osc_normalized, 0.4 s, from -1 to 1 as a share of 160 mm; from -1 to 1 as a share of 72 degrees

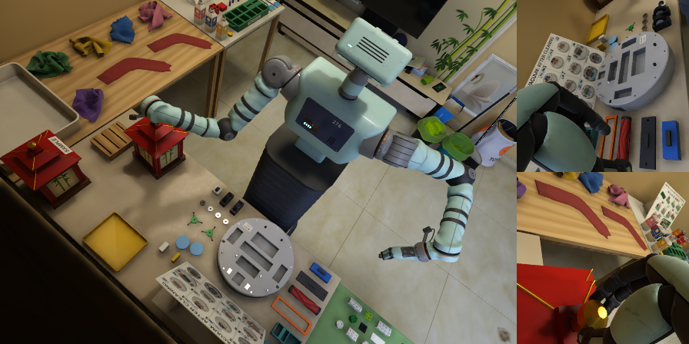R 308 -551 294, 1 -1 -100, -74 -67 0, 21, tips 12 22 104, 20 57 105, 5 55 105. L 173 467 334, 0 -1 -100, -64 77 -1, 18, tips 13 -18 104, 13 -60 106, 5 -37 63. Base. Camera 821 82 1320, -51 -15 -85, -59 77 22

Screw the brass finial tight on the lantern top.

[0.005, -0.004, 0.002, 0.005, 0.000, 0.016, 0.82, -0.013, -0.069, 0.021, 0.006, 0.030, 0.013, -0.006, 0.026, 0.011, 0.003, 0.000, 0.000, 0.000, 0.000, 0.000, 0.55, 0.000, 0.000, 0.000, 0.000, 0.000, 0.000, 0.000, 0.000, 0.000, 0.000, 0.000, 0.000]
